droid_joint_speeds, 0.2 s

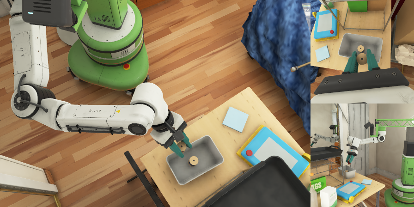R joints -18 78 -72 86 -126 73 35, 646 596 1001, 27 59 -76, 91 -41 0, 29. Torso joints 375. Camera 832 565 1864, -33 -10 -94, -29 96 0

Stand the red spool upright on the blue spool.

[-0.20, 0.01, 0.02, -0.40, 0.00, -0.15, -0.16, 1.00, 0.000]
